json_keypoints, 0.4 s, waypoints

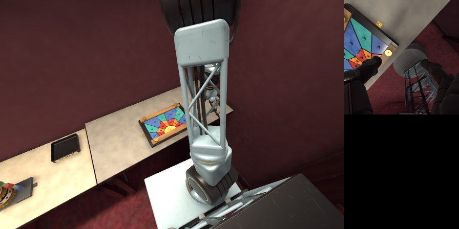R 449 -241 1053, 1 1 -100, -72 -70 -1, 90, tips 0 -58 176, 30 125 157, 0 56 178, -30 116 164. Base. Head -24 52. Camera 9 173 1705, 57 -25 -79, -40 -92 0
{"arm": {"points": [448.6, -242.4, 1173.4, 489.1, -203.0, 1054.0, 409.8, -279.9, 1052.8], "thumb": [0.0, -58.0, 175.8], "index": [30.3, 124.6, 156.5], "middle": [0.0, 55.7, 177.6], "ring": [-30.3, 115.9, 164.5]}, "base": [0.0, 0.0, 0.000], "head": [-0.412, 0.905]}

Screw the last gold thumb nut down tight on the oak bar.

{"arm": {"points": [443.2, -268.1, 1167.9, 465.1, -216.4, 1048.3, 422.6, -318.4, 1047.5], "thumb": [0.0, -57.7, 175.4], "index": [30.3, 124.7, 156.4], "middle": [0.0, 55.4, 177.6], "ring": [-30.3, 121.6, 159.3]}}
